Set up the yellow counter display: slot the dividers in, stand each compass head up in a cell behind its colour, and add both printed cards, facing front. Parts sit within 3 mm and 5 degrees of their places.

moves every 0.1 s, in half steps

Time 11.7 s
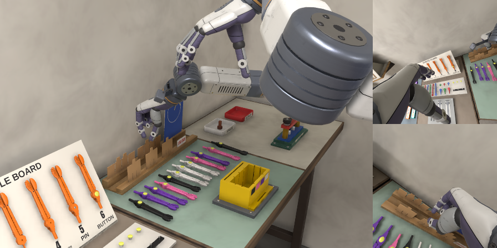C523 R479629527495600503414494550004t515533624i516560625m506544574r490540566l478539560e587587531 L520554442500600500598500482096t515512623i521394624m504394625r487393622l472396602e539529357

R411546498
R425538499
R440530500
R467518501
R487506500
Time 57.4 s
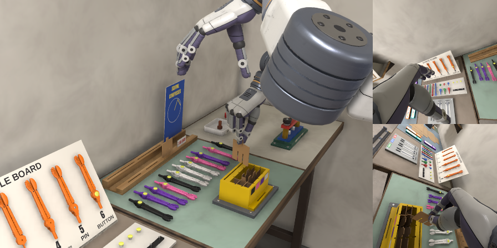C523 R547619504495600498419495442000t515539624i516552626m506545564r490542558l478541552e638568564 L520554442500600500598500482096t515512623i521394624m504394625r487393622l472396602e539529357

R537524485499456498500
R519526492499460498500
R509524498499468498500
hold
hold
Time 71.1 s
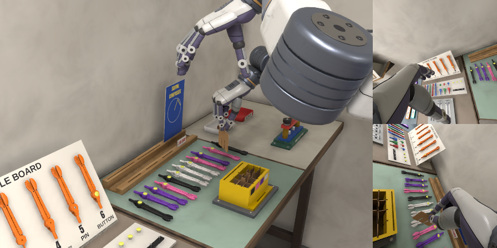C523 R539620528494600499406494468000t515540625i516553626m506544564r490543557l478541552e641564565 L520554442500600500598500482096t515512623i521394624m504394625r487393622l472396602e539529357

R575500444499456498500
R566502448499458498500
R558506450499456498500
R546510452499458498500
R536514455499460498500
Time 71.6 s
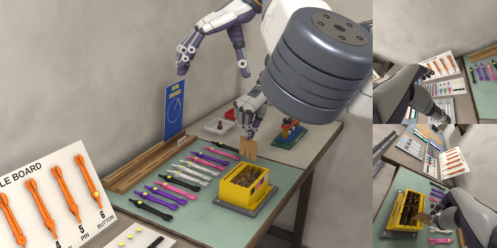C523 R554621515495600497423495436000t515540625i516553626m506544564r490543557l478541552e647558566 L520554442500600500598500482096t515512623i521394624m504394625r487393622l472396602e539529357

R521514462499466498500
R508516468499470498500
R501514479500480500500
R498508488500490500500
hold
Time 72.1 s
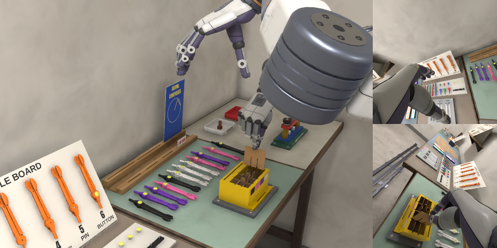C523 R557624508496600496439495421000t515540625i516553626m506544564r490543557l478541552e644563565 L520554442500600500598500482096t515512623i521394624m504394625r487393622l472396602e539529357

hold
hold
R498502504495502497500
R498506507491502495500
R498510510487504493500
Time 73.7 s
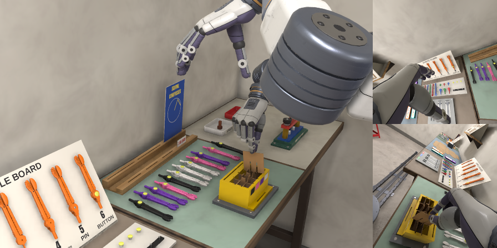C523 R555628510507598484437491423000t515541624i516553626m506544564r490543557l478541552e641568564 L520554442500600500598500482096t515512623i521394624m504394625r487393622l472396602e539529357

R494500502
R494500502
hold
R498500501
hold
hold
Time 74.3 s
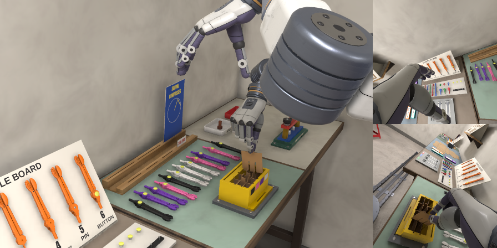C523 R554628510507598484438491422000t515541624i516553626m506544564r490543557l478541552e640569564 L520554442500600500598500482096t515512623i521394624m504394625r487393622l472396602e539529357

hold
R501500502500498503500
R503500500502496506500
R504500499504498507500
R506502498505502509500
R507502496506504511500
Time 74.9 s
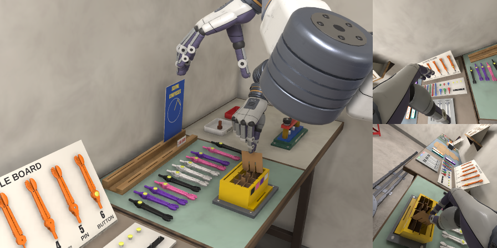C523 R555628510502599486439490422000t515541624i516553626m506544564r490543557l478541552e642567564 L520554442500600500598500482096t515512623i521394624m504394625r487393622l472396602e539529357

R508502494506504511500
R511502491509502514500
R512504493510500515500
R511504494507498512500
hold
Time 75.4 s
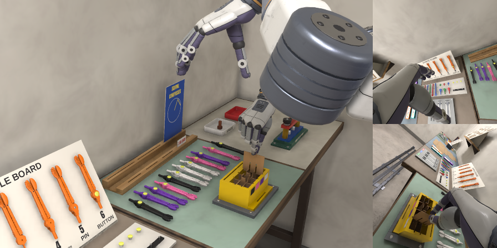C523 R557629509492599492439489422000t515541624i516553626m506544564r490543557l478541552e646563565 L520554442500600500598500482096t515512623i521394624m504394625r487393622l472396602e539529357

hold
hold
hold
hold
R500506500
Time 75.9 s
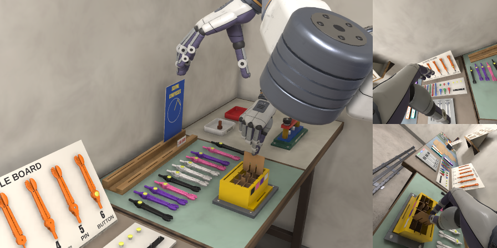C523 R557629509491599493439489421000t515541624i516553626m506544564r490543557l478541552e646563565 L520554442500600500598500482096t515512623i521394624m504394625r487393622l472396602e539529357

R500516500
R500534500
R500546500
R500554500e489518496
R500552500e489518496
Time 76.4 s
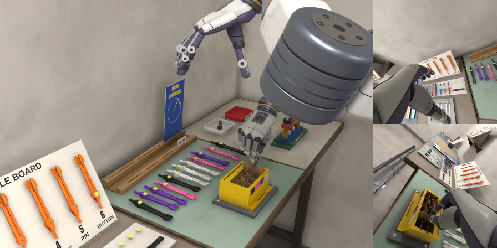C523 R557638509491599492439489421000t515541624i516553626m506544564r490543557l478541552e645566564 L520554442500600500598500482096t515512623i521394624m504394625r487393622l472396602e539529357

R500542500
R500530500
hold
R500504500
hold
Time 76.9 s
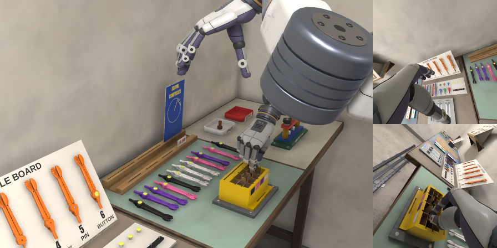C523 R557643509491599492439489421000t515541624i516553626m506544564r490543557l478541552e644569563 L520554442500600500598500482096t515512623i521394624m504394625r487393622l472396602e539529357

hold
Rt501504499i501496499
Rt501500500i500499500
Rt500498500i500502500
Rt500496500i499504500
Rt500490499i499511499m500500502r500500502l500500502
Rt500490500r500500503
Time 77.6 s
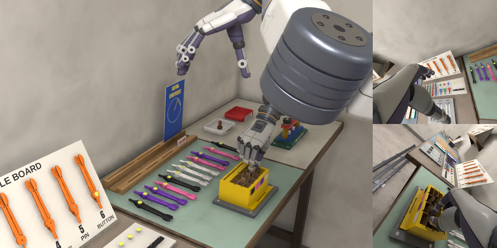C523 R557643509491599493439489421000t515536624i516558626m506544565r490543558l478541553e644569564 L520554442500600500598500482096t515512623i521394624m504394625r487393622l472396602e539529357

Rt500493500i499507500m500499507r500500504l501497503
Ri499502500r500498505l501498503
R500494500m500501504l500500503
R500486500i500499500m500500502r500498503l500500503
R500472500m500500502r500500502
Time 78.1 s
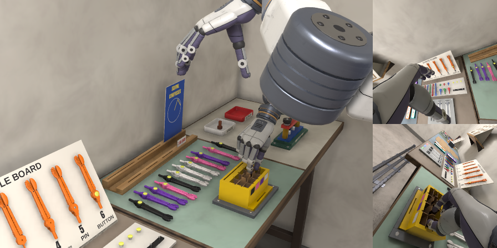C523 R557642509491599492439489421010t515529624i515565625m507544572r490540564l478540558e644569564 L520554442500600500598500482096t515512623i521394624m504394625r487393622l472396602e539529357

R500460500r500500502
R483460495t500501500m500500502l500500501
R454470488503500500500
R423488478
R398502472504500502500
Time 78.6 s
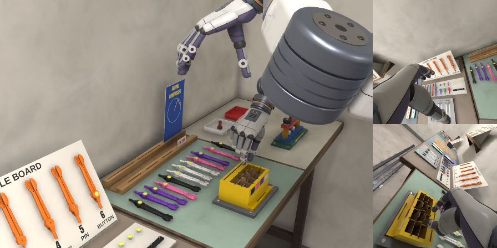C523 R550635507491599494439489421008t515530624i515564626m507543574r490540566l478539559e639571563 L520554442500600500598500482096t515512623i521394624m504394625r487393622l472396602e539529357

R385512467507498502500
R383518467508498504500
R384522465508498504500
R385526467510498502500
R387530466510498502500
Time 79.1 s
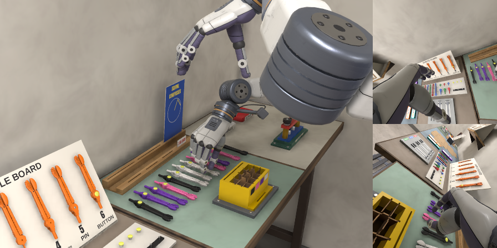C523 R521639499490599499441493420008t515530624i515564626m507543574r490540566l478539559e614587551 L520554442500600500598500482096t515512623i521394624m504394625r487393622l472396602e539529357

R385532467509498505500
R385534467509498505500e400514424
R385534467509498505500
R388532467508500504500
R392534469508500504500
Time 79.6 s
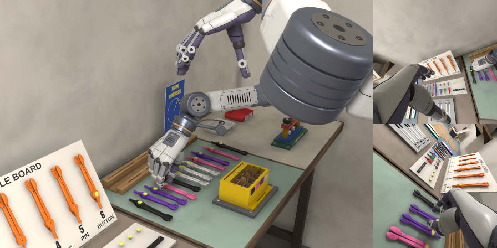C523 R493647492488599506442498418008t515530624i515564626m507543574r490540566l478539559e589590531 L520554442500600500598500482096t515512623i521394624m504394625r487393622l472396602e539529357

R405530475508500504500
R424526479
R450516486503500503500
R478508495
hold
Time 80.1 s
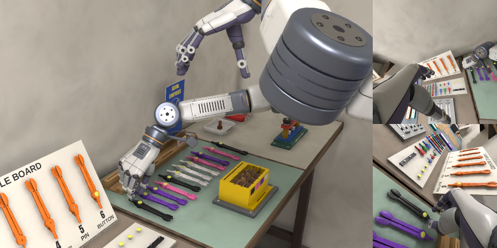C523 R477652487486599509443500418008t515530624i515564626m507543574r490540566l478539559e574587512 L520554442500600500598500482096t515512623i521394624m504394625r487393622l472396602e539529357

R501502504501500502500
R500502503
hold
hold
R497510500
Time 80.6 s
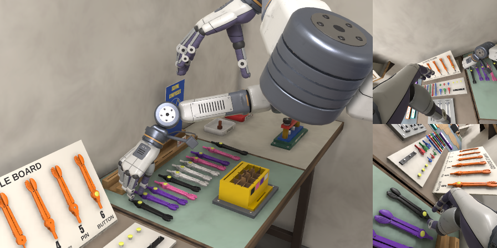C523 R477653488486598510443500418008t515530624i515564626m507543574r490540566l478539559e574587512 L520554442500600500598500482096t515512623i521394624m504394625r487393622l472396602e539529357

R496522501
R497526500
R497524500500498500500
R500518500
R499512498
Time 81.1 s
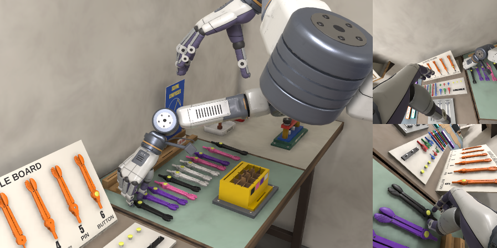C523 R476658488486599510443500418008t515530624i515564626m507543574r490540566l478539559e572588508 L520554442500600500598500482096t515512623i521394624m504394625r487393622l472396602e539529357

R500506500
hold
hold
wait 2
Rt500505500i501494500
hold
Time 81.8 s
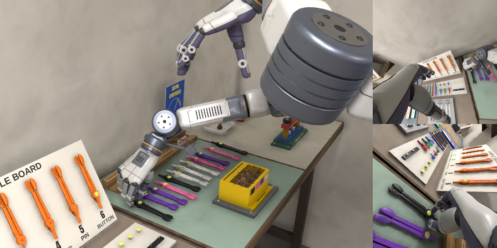C523 R476658488485598510443500418005t515532624i515562626m507543574r490540566l478539559e572588507 L520554442500600500598500482096t515512623i521394624m504394625r487393622l472396602e539529357

Rt500505500i501493500
Rt500505500i501493500
Rt500504500i501493500
Rt500501500
Rt500505498i501492497m500500499r500500499
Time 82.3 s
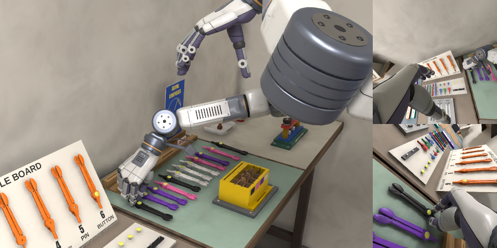C523 R476658488485598509443499418000t515535625i516557627m507543574r490540566l478539559e572588507 L520554442500600500598500482096t515512623i521394624m504394625r487393622l472396602e539529357

Rt501509497i502489496m500500497r500500497l501500497
hold
Rt501510497i502489496m500500497r500500497
R501502502m500500497r500500497l501501498
R501498502m500500497l501501498
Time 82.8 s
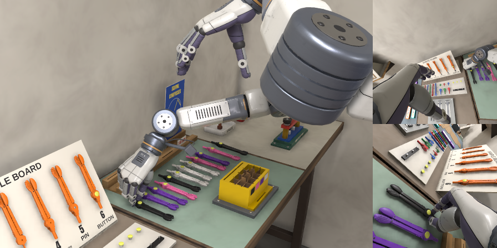C523 R476658488485598510443500418000t515536624i516556626m507543570r491540562l479540556e572588507 L520554442500600500598500482096t515512623i521394624m504394625r487393622l472396602e539529357

R504486502504500505500m500500497r500500497l500500498
R510472497510500515500m500500497l500500498
R523460494515500524500m500500497r499500497l500500498e555516589
R539454491518498532500
R551448492519496536500i501490497m500501498r500501498l500501498
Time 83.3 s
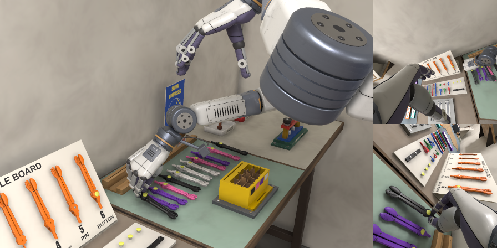C523 R481650487469593520444499417000t515536624i516556626m507544565r490540558l479540553e581591522 L520554442500600500598500482096t515512623i521394624m504394625r487393622l472396602e539529357

R562444491520496538500
R567440494519496539500
R574440496520496538500m500501499r499502499l500501500
R578438498520498538500
R582438500520498538500
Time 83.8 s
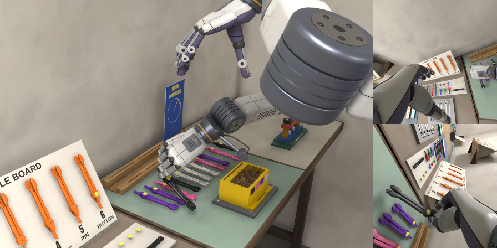C523 R497635487442574534446497416000t515536624i516556626m507545564r490542557l478542552e601594539 L520554442500600500598500482096t515512623i521394624m504394625r487393622l472396602e539529357

R585440503520498538500
R588442506522498539500
R588446506523500538500
R589450508523500538500
R586454510522502536500
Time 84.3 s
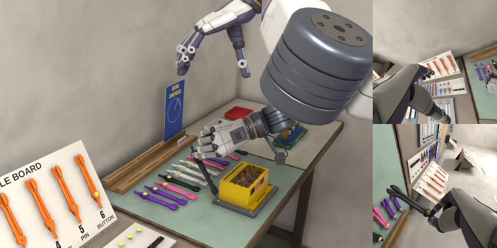C523 R518620488422545544449495414000t515536624i516556626m507545564r490543557l478542552e623599546 L520554442500600500598500482096t515512623i521394624m504394625r487393622l472396602e539529357

R583462510522502536500
R578468511525502537500
R574474512525500537500
R570480513525500537500
R563490513525502537500
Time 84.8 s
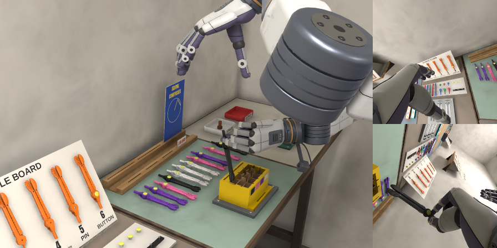C523 R537612491414511550450497414000t515536624i516556626m507545564r490543557l478542552e645601547 L520554442500600500598500482096t515512623i521394624m504394625r487393622l472396602e539529357

R553496511525502537500e570506487
R540502508523500535500
R528502506520498530500
R514502504
R504500502
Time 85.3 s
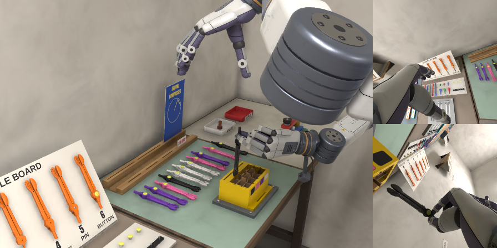C523 R544611493414484549450498413000t515536624i516556626m507545564r490543557l478542552e657602545 L520554442500600500598500482096t515512623i521394624m504394625r487393622l472396602e539529357

R500500500501502502500
hold
hold
Rl501499501
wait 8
R501506502498500501500
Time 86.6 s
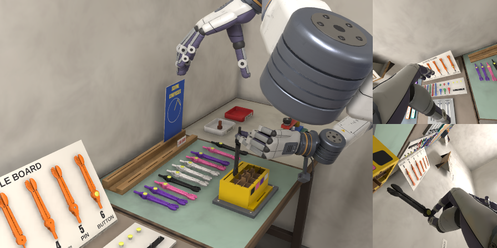C523 R544611493415484550450498414000t515536624i516556626m507545564r490543557l479541552e657602544 L520554442500600500598500482096t515512623i521394624m504394625r487393622l472396602e539529357

R501512504496498501500
R501526504
R500538503
R500552500
R500562500
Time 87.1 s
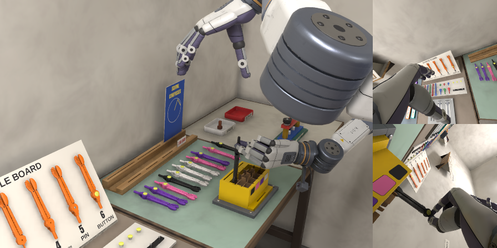C523 R545620493414484549451496413000t515536624i516556626m507545564r490543557l479541552e658603543 L520554442500600500598500482096t515512623i521394624m504394625r487393622l472396602e539529357

R500562500
R500558500
R500542500
R500528500
R500516500
